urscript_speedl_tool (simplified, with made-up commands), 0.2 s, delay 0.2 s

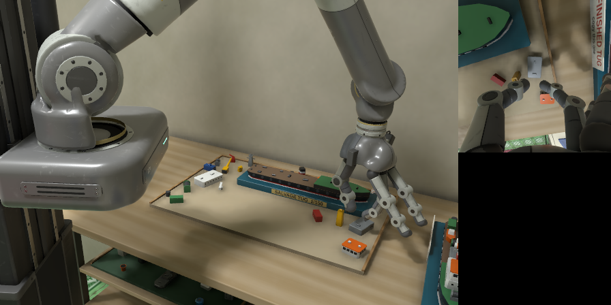R 294 491 867, 0 100 0, 66 1 -75, 18, tips 0 -22 176, 30 125 157, 0 20 178, -30 124 158. Base. Camera 567, 0 39 92, 100 -1 0

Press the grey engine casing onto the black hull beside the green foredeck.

speedl(in_tool([0.034, 0.001, 0.095, 0.02, 0.00, -0.03]), a=5)
rq_move(223)
set_thumb([0.000, 0.000, 0.000])
set_index([0.000, 0.000, 0.000])
set_middle([0.000, 0.000, 0.000])
set_ring([0.000, 0.000, 0.000])
set_base([0.000, 0.000, 0.00])
